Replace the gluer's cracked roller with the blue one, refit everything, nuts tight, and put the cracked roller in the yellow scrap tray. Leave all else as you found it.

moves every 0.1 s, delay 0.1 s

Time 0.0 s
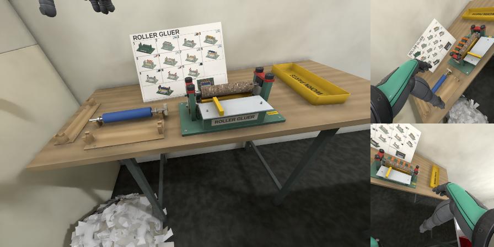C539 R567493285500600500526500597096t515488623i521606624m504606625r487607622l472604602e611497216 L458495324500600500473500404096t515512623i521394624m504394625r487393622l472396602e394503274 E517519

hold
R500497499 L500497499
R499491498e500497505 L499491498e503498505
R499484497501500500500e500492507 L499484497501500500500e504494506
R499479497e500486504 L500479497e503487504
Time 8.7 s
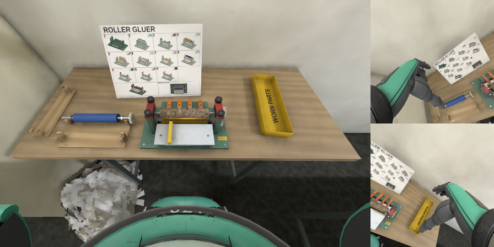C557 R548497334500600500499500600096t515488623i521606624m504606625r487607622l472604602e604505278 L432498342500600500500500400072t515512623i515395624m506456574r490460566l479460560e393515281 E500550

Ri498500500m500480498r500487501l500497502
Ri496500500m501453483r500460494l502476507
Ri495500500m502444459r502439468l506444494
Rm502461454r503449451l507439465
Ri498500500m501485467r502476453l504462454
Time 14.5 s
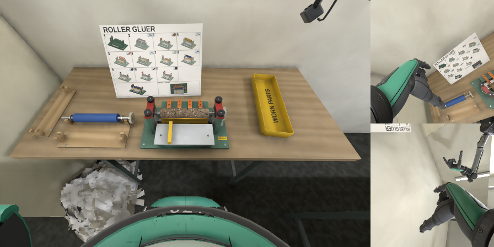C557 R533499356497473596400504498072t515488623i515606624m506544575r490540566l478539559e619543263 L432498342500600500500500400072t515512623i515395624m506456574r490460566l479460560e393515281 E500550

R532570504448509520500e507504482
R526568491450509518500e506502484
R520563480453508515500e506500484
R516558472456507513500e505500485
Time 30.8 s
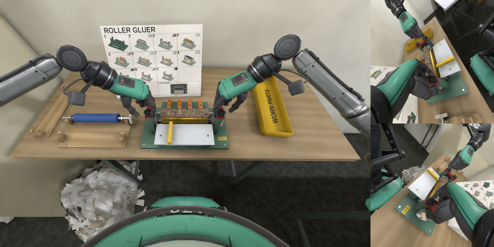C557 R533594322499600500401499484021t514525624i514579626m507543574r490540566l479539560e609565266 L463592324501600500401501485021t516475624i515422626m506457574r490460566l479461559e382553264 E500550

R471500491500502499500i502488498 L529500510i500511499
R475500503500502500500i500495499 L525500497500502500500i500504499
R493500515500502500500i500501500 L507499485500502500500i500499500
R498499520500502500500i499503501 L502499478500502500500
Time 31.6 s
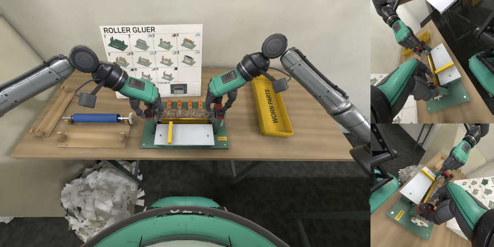C557 R529594328500600500401500490019t514523624i515570626m506543574r490540566l479539560e605567270 L467592319500600500400500491018t516476624i515430625m506457574r490460566l479461559e381553261 E500550

R506499483501502500500t501500500 L495499514t499500500
R501500478500502500500t502499500 L499499522500502500500t498501500
R505501478499502499500i502493499 L494499525t499501500e508501514
R490501486499502499500t501499500i502489499e504498496 L509500518500501501500i499509499e511502517
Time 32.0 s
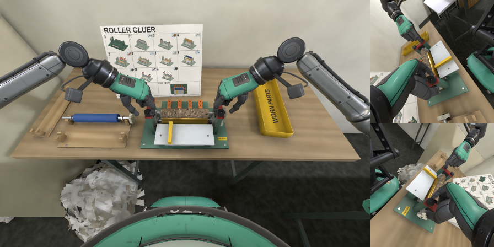C557 R533594323499600501400499493021t514525624i513578626m507543574r490540566l479539560e609566266 L464592323501600500400501495021t516475624i516423626m506457574r490460566l479461559e383554264 E500550

R470500495499502500500i502488498 L530500506500502501500i500511499
R476499506500502500500i501495499 L524500494501503500500i500504500
R495499515500502500500i499501500 L505500484i500501500
R500499520500502500500i499503501 L500499478500502500500i500499500
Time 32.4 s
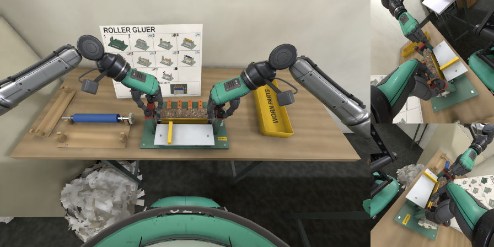C557 R526594321500600500400500497017t519523624i516567625m506543574r490540566l479539560e606567268 L470592326500600501400500498019t512478624i515432625m506457574r490460566l479461559e387555269 E500550

R496499522501502501500t493502500 L505500477499502500500t505497500i500499500
R502500515501502501500t493507499 L499501485499502499500t507493500
R513500506500502500500t495509499 L486501495500502499500t505491499
R514500501t499504500 L486500500500502500500t501497500
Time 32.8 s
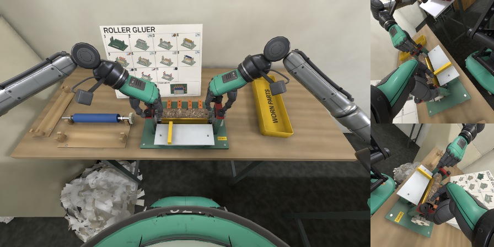C557 R526594328500600500400500499020t514521625i515570626m506543574r490540566l479539560e604567271 L470592319500600500400500500019t515478625i515431625m506457574r490460566l479461559e385555267 E500550

Rt501500500 L494499500t499500500
Rt502499500 L499499500
Rt502499500 Lt499501500
R501500500t501499500 L499499500t499501500
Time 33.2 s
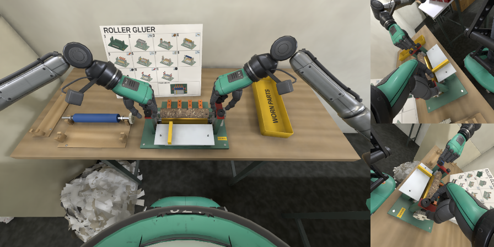C557 R529594328500600500400500500017t514524624i515570626m506543574r490540566l479539560e605566270 L467592319500600500400500502017t516475624i515431625m506457574r490460566l479461559e383554265 E500550

R509499499 L491499500
R517499498500501500500 L483500502
R510500491 L490500508
R498500484500502500500 L502500515500502500500
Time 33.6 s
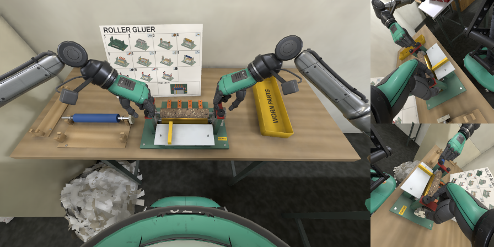C557 R534594327500600500400500502018t515524624i515571626m506543574r490540566l479539560e608565267 L462592320500600500400500502018t515476624i515429626m506457574r490460566l479461559e382553263 E500550

R497500478500502500500 L502500522
R502501477i502492499 L497499525501501500500
R489501486499502500500i502489499 L511500516500501501500i499509499
R470500498i502489498 L530500504500502501500i500510499
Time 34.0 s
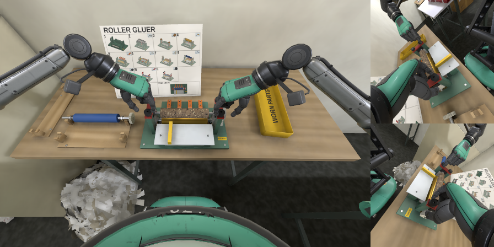C557 R533594320500600501400500504020t515524624i515575626m506543574r490540566l479539560e611565262 L463592327500600500400500505020t515476624i515425626m506457574r490460566l479461559e387555270 E500550

R476499508500502500500i500496499 L523500492501502500500i500504499
R496499516500502500500i500501500 L503500484501502500500i500501500e493496493
R502499520500502500500i499503501 L498499478500502500500i500499500
R499499522501502500500t493502500 L502500477499503500500t505498500
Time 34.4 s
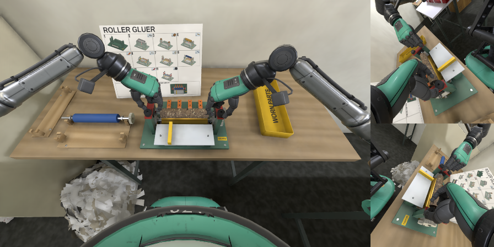C557 R526594322500600499400500507018t521522625i516567625m506543574r490540566l479539560e607567267 L470592325500600501400500508019t510478624i515432625m506457574r490460566l479461559e389556271 E500550

R513500514501502501500t492507499 L488500486t507494500
R531500503500502501500t494509499 L469500499500502499500t506491499
R523500490500502500500t499504499 L477499509500502499500t502497499
R502499482501502500500t501500500 L498500515500502500500t499500500
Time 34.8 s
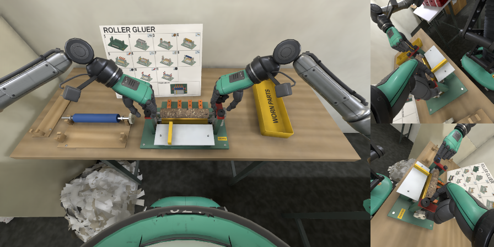C557 R532594327500600500401500510017t513524624i515570626m506543574r490540566l479539560e608566266 L464592319500600500401500511017t516476625i515431625m506457574r490460566l479461559e384554265 E500550

R496500478500502500500t502499500 L503500522500502501500
R500500477499502500500i502493499 L499500525500502501500
R487500488499502499500i502489498 L512500514i499509499
R469500500499502500500i502488498 L530500500500502500500i500510499
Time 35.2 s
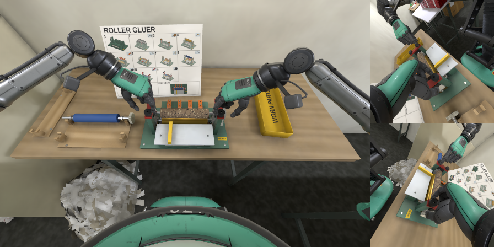C557 R533593320499600501401499514021t515524624i514577626m506543574r490540566l479539560e613564260 L463592327500600500401500515021t515476624i515423626m506457574r490460566l479461559e388555271 E500550

R477500510500502500500i500495499 L522500490501502500500i500504500
R498500516500502500500i500501500 L502499484501502500500i500501500
R505499520500502500500i499503501 L496499479500502500500i500499500e488495488
R502499522501502500500t493502500 L500500477499502500500t505497500e489495490
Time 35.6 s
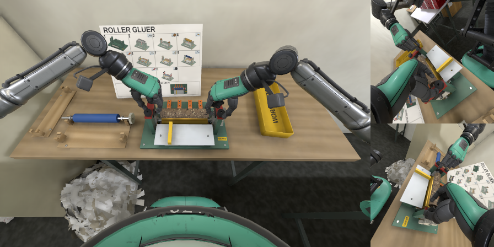C557 R526594323500600499402500518019t522521625i515568625m506543574r490540566l479539560e607567266 L470592323500600501402500518021t510480625i515431625m506457574r490460566l479461559e389556271 E500550

R514499514501502501500t491506499 L487500488499502500500t507493499
R530500500500502501500t493509499e520488482 L469500502500503500500t505492499
R522500488500503500500t498504499 L478499512t501497500
R501499482t501500500 L500500515500502500500t499500500
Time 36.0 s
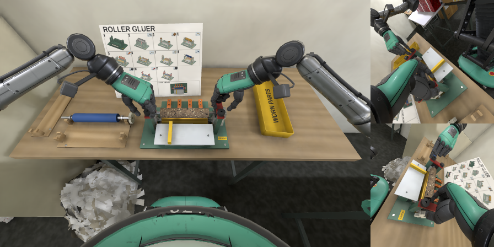C557 R532593327499600500402500520017t513524624i515570625m506543574r490540566l479539560e610565264 L464592319500600500402500521017t516476624i515431625m506457574r490460566l479461559e385554267 E500550

R495500479500502500500t503499500 L505500521500502500500t498501500
R497501477i502492499 L501500525500502500500
R486501490500502499500i502489499 L513500513i499509499
R470500504500502500500i501490498 L530500497500502500500i501510499
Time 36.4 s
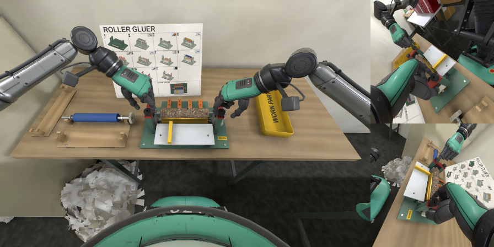C557 R532593319500600500403500524018t515524624i515572626m506543574r490540566l479539560e614563259 L464592328500600500403500525019t515476624i514426626m506457574r490460566l479461559e391556274 E500550

R478499513499502500500i500497499 L522500487501502500500i500503500
R500499517500502500500i500501500 L500499483501502500500i501500500
R507499520501503500500i499503501 L494499479500502500500t502499500i500499500
R501499520t495505500 L499500478499502500500t505496500i500499500
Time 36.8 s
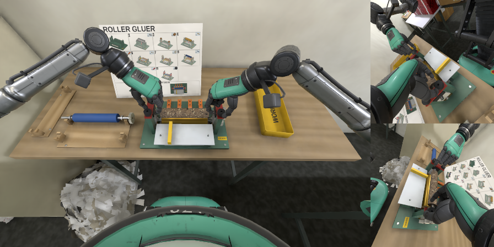C557 R527593324500600500404500527021t518519625i516568625m506543574r490540566l479539560e609566265 L470591323500600501404500528022t511481624i515431625m506457574r490460566l479461559e390556273 E500550

R503500504500501500500t497507499 L497500495t504493500
R510500486t500507499 L489500514t501494499
R510500484t501505499 L490500515
Rt502502500 Lt499499500
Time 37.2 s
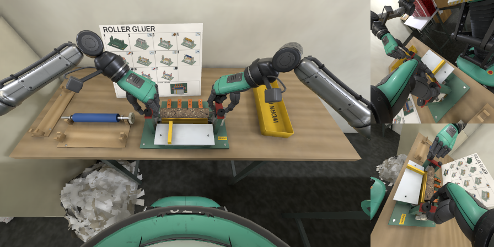C557 R528593325500600500404500529017t513524624i515570625m506543574r490540566l479539560e610565264 L468592321500600500404500529017t517476625i515430625m506457574r490460566l479461559e390556272 E500550

Rt501499500 L500499501t499501500
Lt499502500
hold
Lt499501500
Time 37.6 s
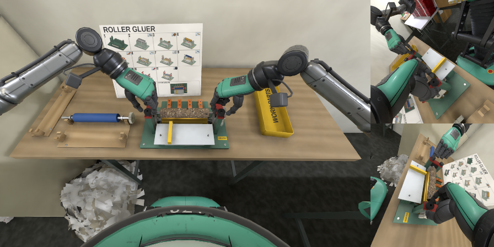C557 R529593323500600500404500529016t514525624i515570625m506543574r490540566l479539560e611565262 L467592323500600500404500529017t516475624i515430625m506457574r490460566l479461559e390556273 E500550

Rt501504501i500495500 Lt499496500i500505500
hold
Ri500495500 Li500505500
Rt500505500i500499500 Lt500496500
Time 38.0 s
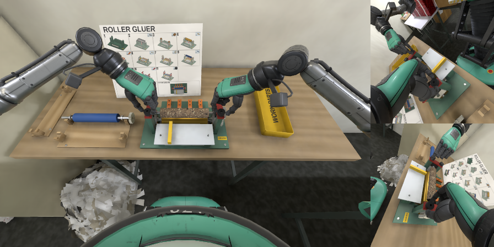C557 R529593323500600500404500529012t515528625i515567626m506543574r490540566l479539560e611565262 L467592323500600500404500529012t515473624i515434626m506457574r490460566l479461559e390556273 E500550

Rt500506500 Li500501500
Rt500503499i501495499 Lt500499500i500504499
Rt501510496i502486496m500500498r500500498l500500498 Lt501492498i502511497m500500498r500500498l500500499
Rt501518493i503479493m500500497r500500497 Lt502485495i503518494m500500497r500500497l501500497
R500500500500497500500t502521493i504477492m500500497l501500497 L500500500500498500500t502482494i503520493m500500497
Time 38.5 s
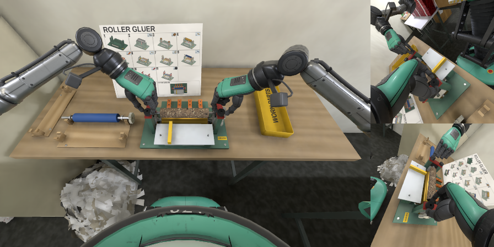C557 R529593323500600500404500529009t515530624i515565625m507543573r490540565l479539559e611565262 L467592323500600500404500529010t515471624i516435625m506457573r490460565l479461559e390556273 E500550

R500498500500492500500m500500497r500500497 L500498500500493500500t502482494i503520493m500500497r500500497l501499497
R500497500500482500500m500500497r500500497l501501497 L499497500500482500500t501482494m500500497r500500497l500500498e488493488
R500497499500468500500t500520493m500500497 L499497500501467500500t501482494i503521493m500500497l500500498
R500497498500466500500t498520493m500500497r499500497l500500498 L499498499501466500500t501481494m500500497r500500497l500500498
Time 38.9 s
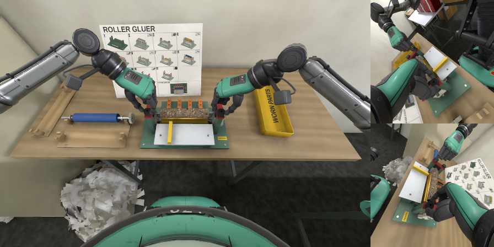C557 R529593323500600500401500510008t519531624i516566626m507543569r491540561l479540555e608566267 L467591323500600500401500511009t515470624i517436625m506457569r491460561l479460555e385554268 E500550

R500497499500480500500t496520493m500500497l500500498 L499498499500481499500m500500497l500499498
Rt499519493m500500497r500501497l500500498 L500499500500494500500t502482494i502522492m500500497r499499497l500499498
R500500500500499500500t501513496i501483495m500500497l500501498 L500500501500499500500m500500497l500499498
Rt502507498i500489497r500501498l500501498 Lt502487496i502516495r500499498l500499498
